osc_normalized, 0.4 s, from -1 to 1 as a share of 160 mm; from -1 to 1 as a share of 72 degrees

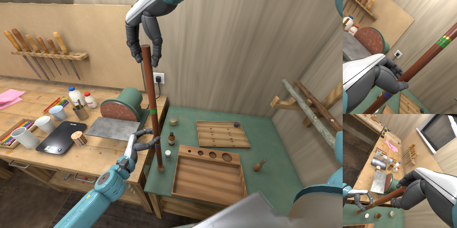R 433 -102 622, 1 0 -100, 86 52 1, 32, tips 15 23 124, 21 71 125, 4 70 125. L 434 -97 315, 14 -99 -9, -99 -14 0, 18, tips 16 -29 124, 21 -61 125, 6 -62 125. Base. Head -22 44. Camera 98 -31 759, 67 -27 -69, -38 -93 0

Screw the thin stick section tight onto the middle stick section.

[0.004, 0.004, -0.002, 0.003, 0.005, -0.005, 0.47, 0.000, 0.034, -0.001, -0.001, -0.028, -0.001, 0.000, -0.032, 0.000, 0.000, 0.000, 0.000, 0.000, 0.000, 0.000, 0.94, 0.000, 0.000, 0.000, 0.000, 0.000, 0.000, 0.000, 0.000, 0.000, 0.000, 0.000, 0.000, 0.000, 0.000]
